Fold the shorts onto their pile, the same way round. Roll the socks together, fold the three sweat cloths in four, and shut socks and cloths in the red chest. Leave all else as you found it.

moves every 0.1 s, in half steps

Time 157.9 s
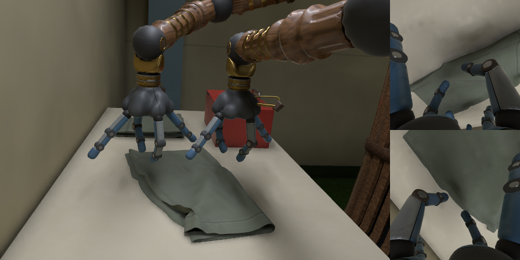C519 R475582438500600500555500417051t500465679i645500659m500535679r354500658e520481527 L532582448501600500556499417049t500534679i644500659m500465679r357500660e564491351

R514538493e504520483 L490538515
R510522495 L495524508
L501506503
hold
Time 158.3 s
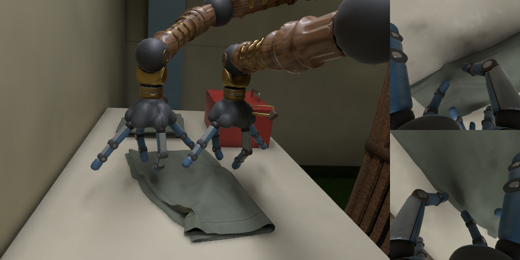C519 R476588437500600500555500417051t500465679i645500659m500535679r354500658e521483525 L531588451500600500556500417049t500534679i644500659m500465679r357500660e564494355

hold
hold
hold
R501498498 L501500498
R501500498
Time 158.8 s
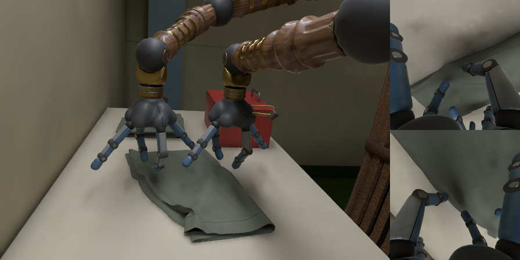C519 R476588437500600500555500417051t500465679i645500659m500535679r354500658e521483525 L531588451500600500556500417049t500534679i644500659m500465679r357500660e564494355

R501500498 L501498498
hold
hold
hold
R504514500 L501516498
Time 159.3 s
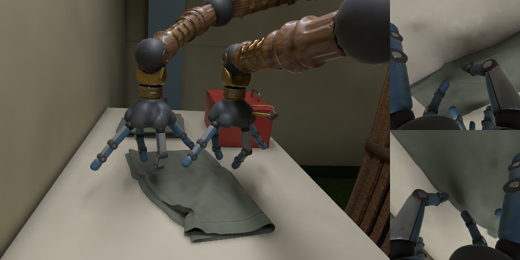C519 R476588437500600500555500417051t500465679i645500659m500535679r354500658e521483525 L530588450500600500556500417049t500534679i644500659m500465679r357500660e564494355

R504532500 L498534499
R506540499 L498540499
R504536500 L499536497
R504528500 L503528499
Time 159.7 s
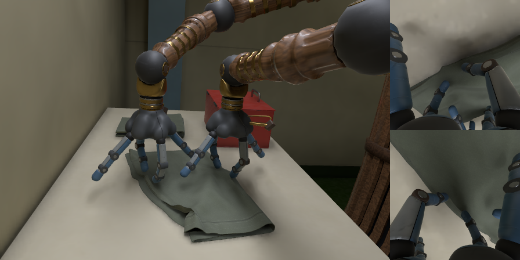C519 R476596437500600500555500417051t500465679i645500659m500535679r354500658e522488523 L530596450500600500556500417049t500534679i644500659m500465679r357500660e565498356

R503518499 L503518499
R503514499 L503514499
R504512498e500504488 L503514499e500502507
R504508498 L501510498
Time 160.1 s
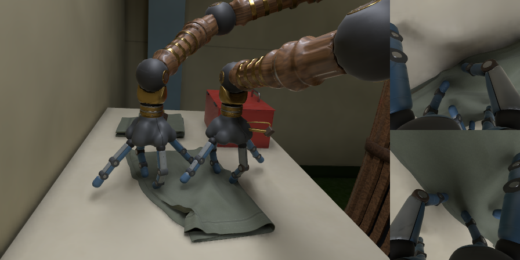C519 R477600437500600500555500417050t500465679i645500659m501535679r354500658e523490522 L530600450500600500556500417048t500534678i644500659m499466679r357500660e566499357

Rm499500500 Lt500501500m501499500
Lt500501501
hold
Rt500503500m499498501 Lt500499501i502500498m500501501r497500497
Rt500505500m499496501 Lt500495500m500503501
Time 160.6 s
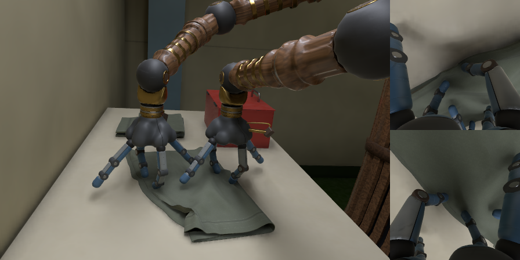C519 R477600437500600500555500417049t500466679i645500659m500534679r354500658e523490522 L530600450500600500556500417048t500534679i644500659m500466678r357500660e566499357

Rt500505500
Rt500505500m500495500 Lt500495500m500504500
Rt500505500m500494500 Lt500495500m500505500
Rt500505500 Lt500495500
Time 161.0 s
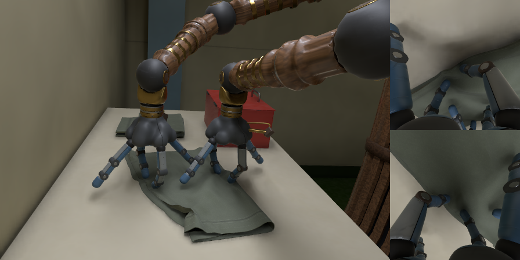C519 R477600437500600500555500417038t500472679i645500659m501530679r354500658e523490522 L530600450500600500556500417039t500528679i643500660m500470679r358500661e566499357

Rt500505500m499494500 Lt500495500m500504500
Rt500505500m499494500 Lt500495500m500505500
Rt500505500m499494500 Lt500495500
Rt500505500m499494500 Lt500495500m500504500
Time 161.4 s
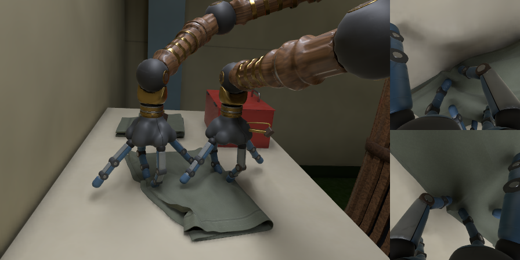C519 R477600437500600500555500417027t500477679i645500659m501524679r354500658e523490522 L530600450500600500556500417028t500523679i643500660m500475679r358500661e566499357

Rt500505500m499494500 Lt500494500m500505500
Rt500505500m499494500 Lt500494499
Rt500506500m499494500 Lt500494499m501505500
Rt500506499m499498499 Lt500494500m501505500
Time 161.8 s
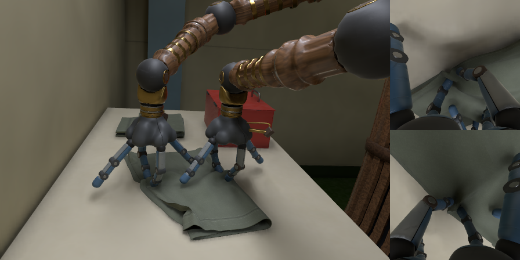C519 R477600437500600500555500417016t500483679i645500659m501519680r354500658e523490522 L529600450500600500556500417018t500516679i643500660m499478679r358500661e566499357

Rt500506499 Lm501505500
Rt500506499 Lt500495500m501500500
Rt500505500 Lt500498499m500503499
Rt500505500 Lt500490494i501500499m500514493r498500498
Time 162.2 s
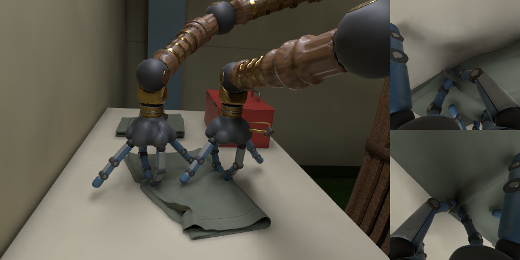C519 R477600437500600500555500417010t500489679i645500659m500519679r354500658e523490522 L529600450500600500556500417013t500513680i643500660m500479679r358500661e566499357

Lt500483489i497500502m500525485r502500501
Rt500508495i499500500m500487494r503500502 Lt500479486i493500505m500531480r506500505
Rt500515490i496500503m500476486r508500506 Li492500506r507500505
Rt500520485i493500506m500468479r508500506 Lt500484489i495500504r506500504
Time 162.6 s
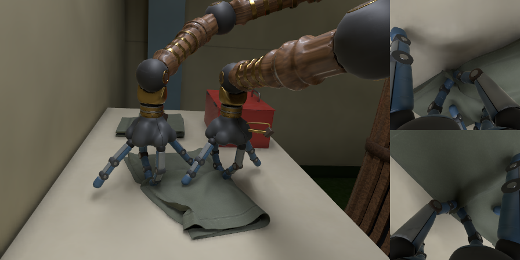C519 R477600437500600500555500417004t500493678i641500662m500517678r357500660e523490522 L529600450500600500556500417002t500507676i633500668m500485677r365500667e566499357

Rt500519487i493500506m500470480r508500506 Li498500501m500526483r505500503
Ri494500504r508500506 Lr507500505
Ri495500504m500471481r508500505 Li499500500r508500505
Ri495500503r508500505 Li495500503
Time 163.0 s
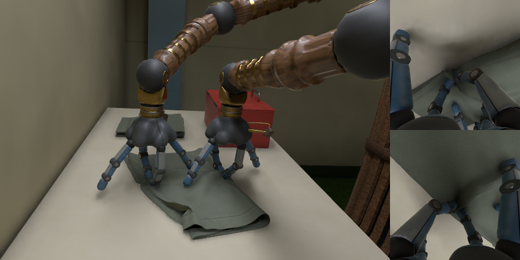C519 R477600437500600500555500417003t500493677i632500669m500516678r367500667e523490522 L529600450500600500556500417002t500507676i630500670m500485677r372500672e566499357

Ri494500504r508500505 Li493500504r501500501
Rr507500504 Li493500504r502500501
Ri495500503r507500504
Rr507500504 Li496500502r500500499
